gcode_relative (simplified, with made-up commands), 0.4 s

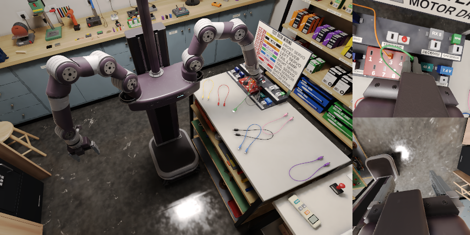R 238 -499 121, 0 0 -100, 0 -100 0, 94. L 122 661 74, -1 50 -86, 100 1 -1, 8. Base. Camera 866 -169 978, -61 17 -78, 36 93 -8

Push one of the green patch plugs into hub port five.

T2 G91 G1 X1.7 Y-1.6 Z-3.5 A0.0 B0.0 C0.0 S0.0
